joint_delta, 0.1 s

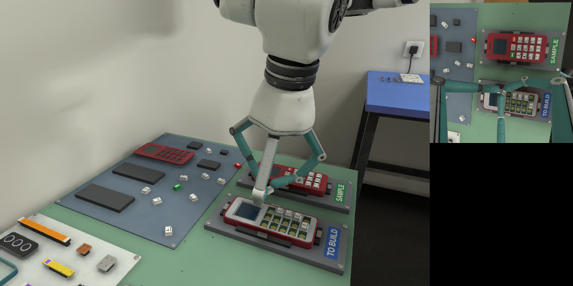R joints 93 6 -94 111 -103 95 105, 367 99 826, 19 -8 -98, -98 -1 -19, 12, tips 0 -11 167, 12 6 167, -11 6 167. Torso joints 277. Base. Camera 117 402 1105, 70 -57 -43, -63 -78 -1

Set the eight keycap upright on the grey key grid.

R518437471541507504380498t500500500i498500499m502500499 B500500500
